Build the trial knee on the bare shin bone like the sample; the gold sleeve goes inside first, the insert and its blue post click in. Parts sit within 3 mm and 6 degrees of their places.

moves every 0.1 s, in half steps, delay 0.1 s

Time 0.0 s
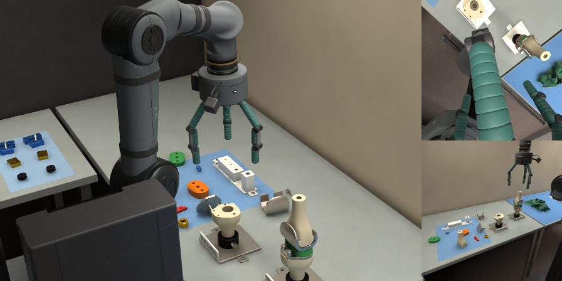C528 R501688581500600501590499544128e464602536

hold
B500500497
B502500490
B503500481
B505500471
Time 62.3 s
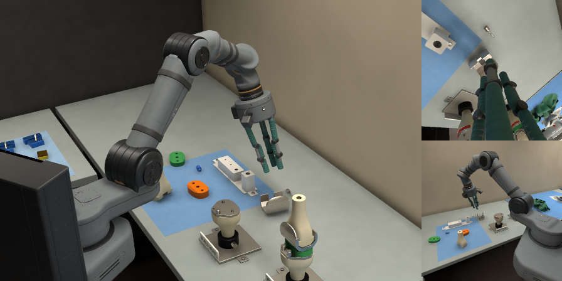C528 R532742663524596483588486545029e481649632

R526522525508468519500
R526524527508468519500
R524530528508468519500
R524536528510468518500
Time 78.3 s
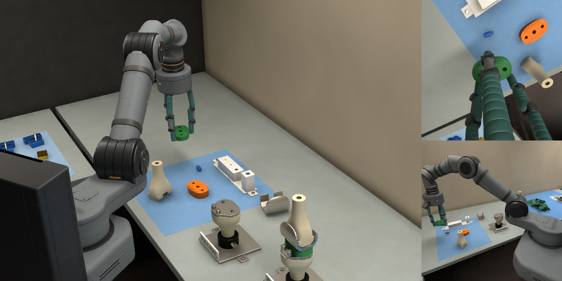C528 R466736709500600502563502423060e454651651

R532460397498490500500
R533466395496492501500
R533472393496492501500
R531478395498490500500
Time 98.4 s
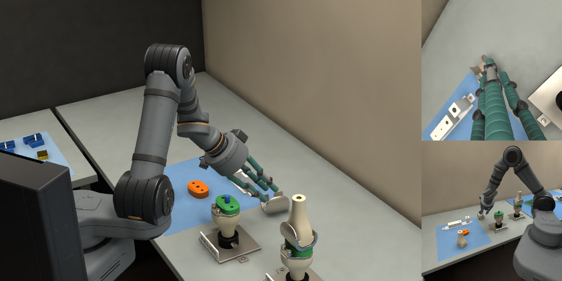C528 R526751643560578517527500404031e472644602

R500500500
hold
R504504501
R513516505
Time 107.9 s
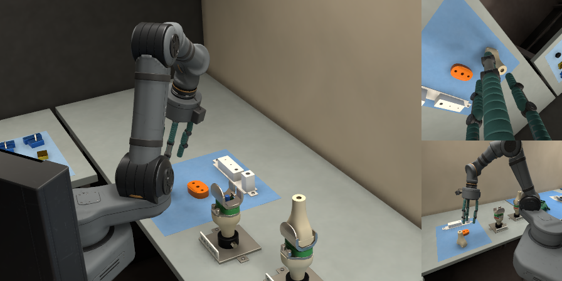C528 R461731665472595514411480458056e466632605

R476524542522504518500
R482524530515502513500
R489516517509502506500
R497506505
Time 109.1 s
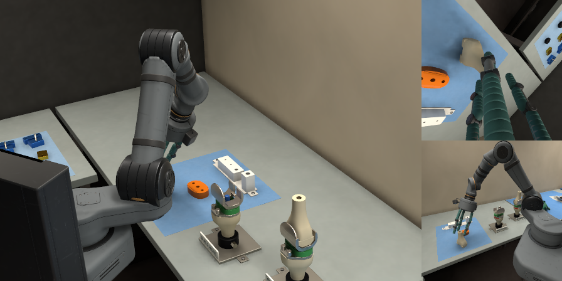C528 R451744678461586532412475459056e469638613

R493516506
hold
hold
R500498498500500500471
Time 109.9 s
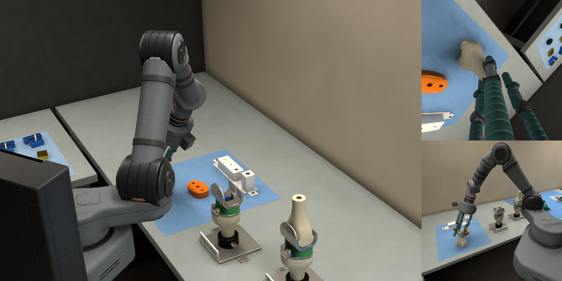C528 R449747679461586532412475459040e468640616

hold
hold
hold
hold
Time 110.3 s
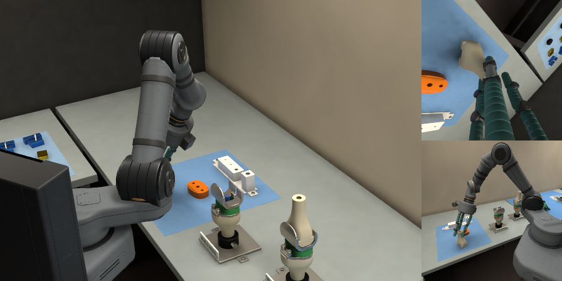C528 R449747679461586532412475459038e468640616

hold
R500496500
R500484500e502486498
R500468500e502468500
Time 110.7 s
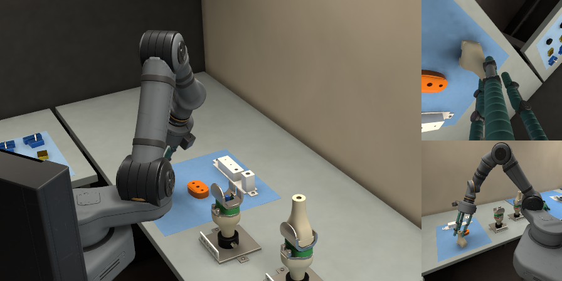C528 R449746679461586532412475459038e468640616

R502452500e500454500
R500446500e497452496
R500450500e497456496
R500460500e500462500
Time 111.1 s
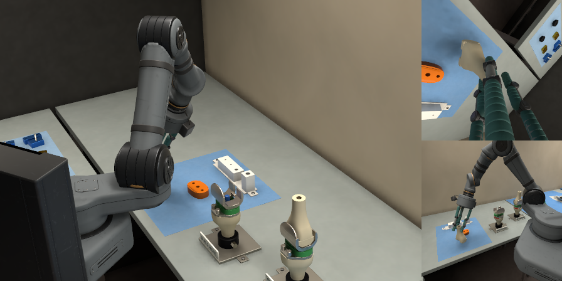C528 R449735679461586532412475459038e468631615

R500462500e502462500
R500462500e502460502
R500472500e504464507
R500488500
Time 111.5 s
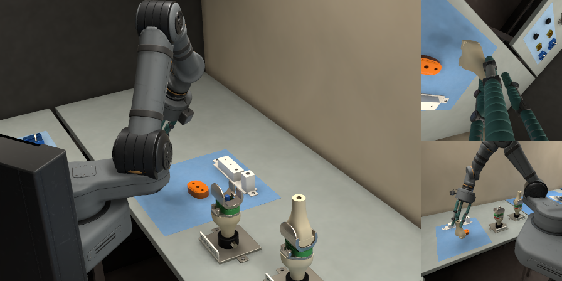C528 R449728679461586532412475459038e468623615

hold
hold
hold
hold
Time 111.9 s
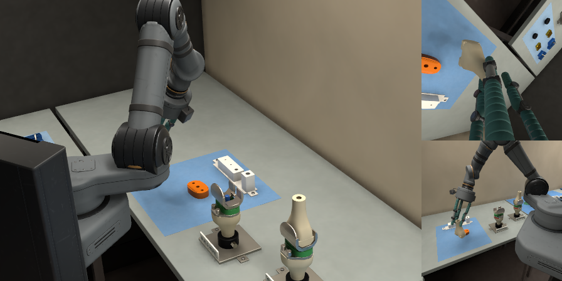C528 R449727679461586532412475459038e469620616

R502476498
R503452495500498500500
R511432483500492498500
R519420474497486496500
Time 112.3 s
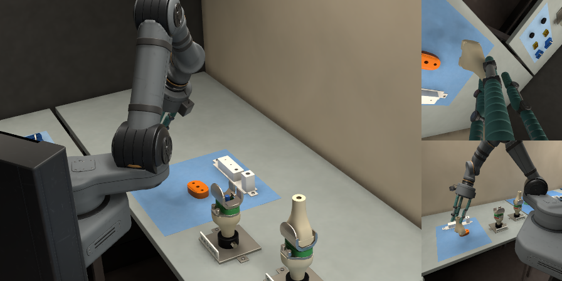C528 R450720678461586532413476458038e468618613

R532418457497478495500
R540426445497472495500
R546438435497468495500
R551448430495466495500
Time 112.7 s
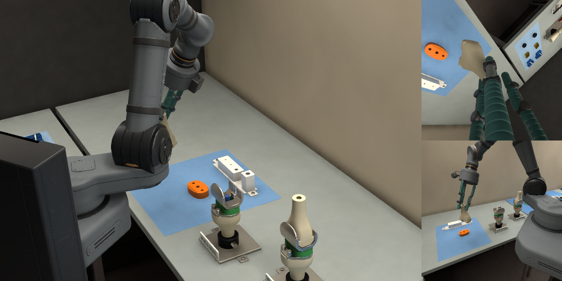C528 R457703668460588524420479444038e468612602

R552460428495464497500
R552468428498462498500
R552476428498462498500
R552480426496462499500
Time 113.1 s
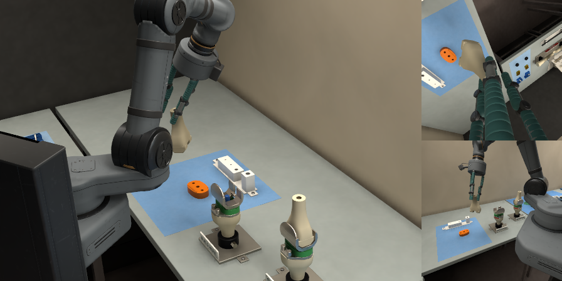C528 R468695653458590512437480425038e471610596

R552486426496462501500
R552492428496462503500
R552498428497462505500
R551500428497464505500
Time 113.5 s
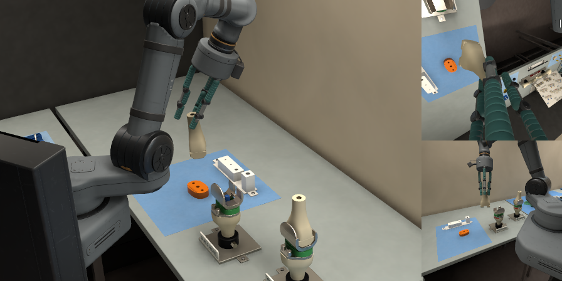C528 R480692637457590498459479411038e476612593

R551506428499464504500
R551512428499464506500
R549522431497466507500
R545530440497470507500
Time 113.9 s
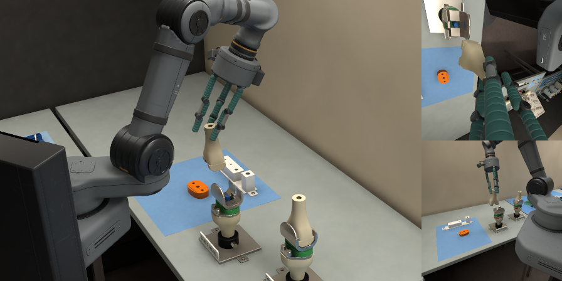C528 R491694622455588486485477404038e483614592

R532534457499478504500e528522498
R517534474498486502500
R506520489
hold
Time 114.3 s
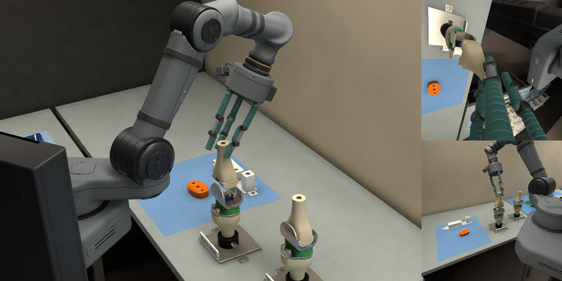C528 R497700614455586479499475403038e489619592

hold
R498500500
hold
R500502500
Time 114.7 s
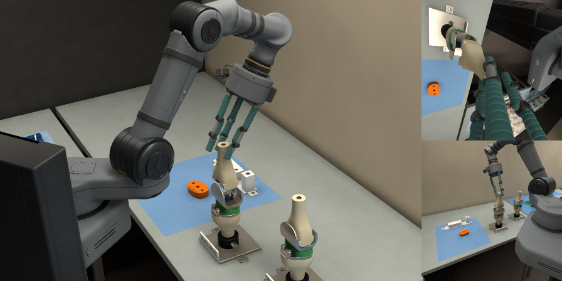C528 R497701614455587478499475403038e489619592

R504512499
R506520499
R504520501
R502518502
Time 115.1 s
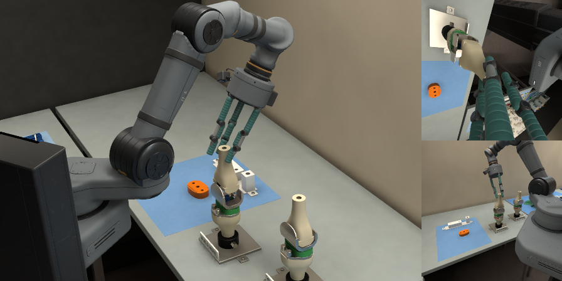C528 R498704614455586478499475403038e490620593

R500522500
R500528500502500500500
R500530498
R500526500
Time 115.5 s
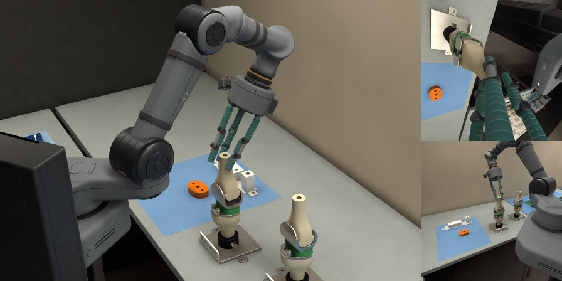C528 R498709614455587479500476403038e492621594

R500516500
hold
hold
R500500500500500500515
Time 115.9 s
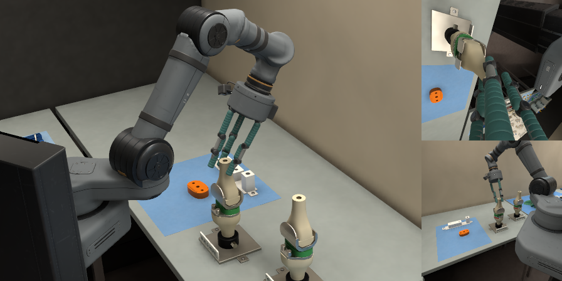C528 R498712614455587479499476403038e492622594

hold
hold
R500500500
hold
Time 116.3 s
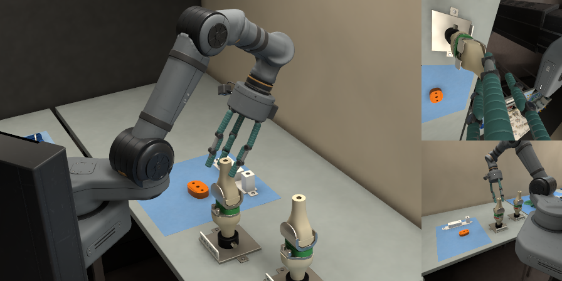C528 R498712614455587479499476403053e492622594

hold
R509482504
R520464510
R528448515
R532440516
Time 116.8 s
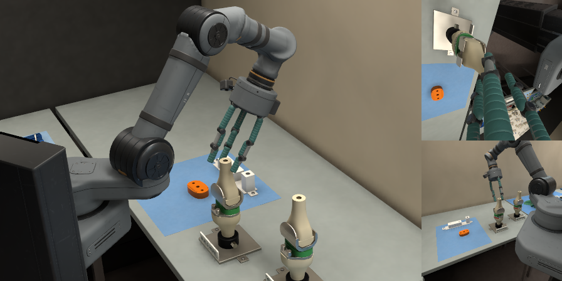C528 R500708615455587479499476403053e493622594

R534434515
R534434517498500502527
R534436517
R532442516
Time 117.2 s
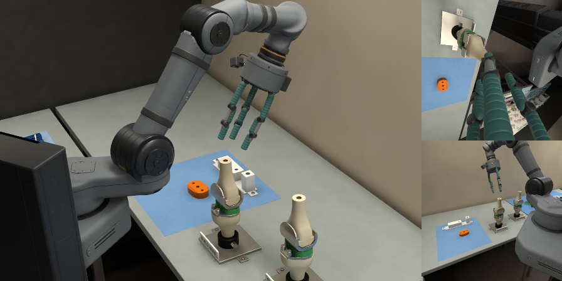C528 R507694618455587479499476403054e495622598

R525452513
R519464510
R509480506
hold
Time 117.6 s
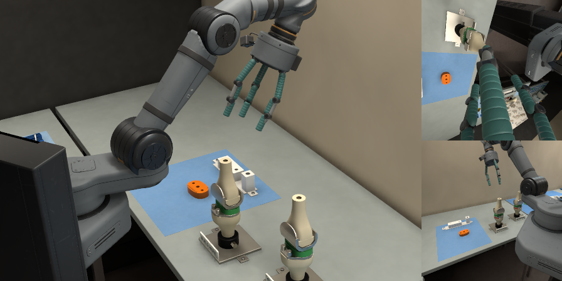C528 R512684621455587479499476403080e498625604

hold
hold
hold
hold
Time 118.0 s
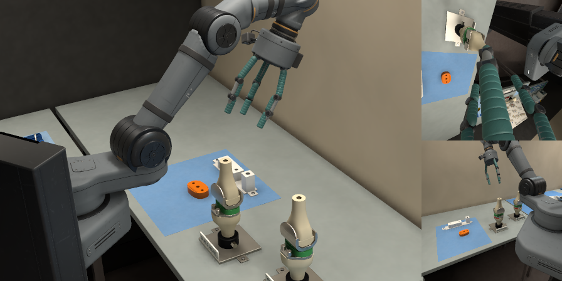C528 R513683621454586478500476403080e498626605

hold
hold
hold
hold
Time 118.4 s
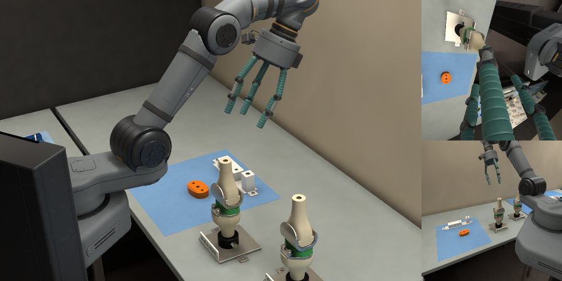C528 R513683621454586478500475403080e498626605

hold
hold
hold
hold
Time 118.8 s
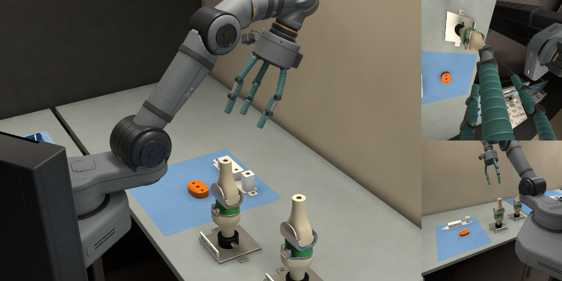C528 R513683621454586478500475403080e498626605

done
